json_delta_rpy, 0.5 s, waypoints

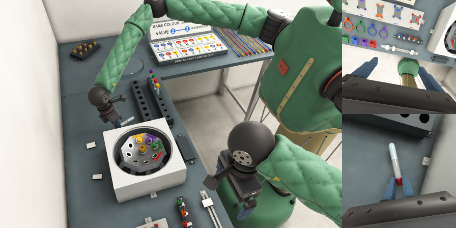R 836 -209 39, -25 -1 -97, -44 89 11, 17. L 609 377 350, 0 0 -100, 0 -100 0, 110. Base. Camera 853 607 947, -23 -65 -73, -95 31 2

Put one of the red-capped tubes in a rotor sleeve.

{"right": {"position": {"x": -16.4, "y": -6.3, "z": 70.0}, "rotation": {"roll": 20.6, "pitch": -8.5, "yaw": 15.9}, "grip": 0.13}, "left": {"position": {"x": 0.0, "y": -0.3, "z": 0.2}}}
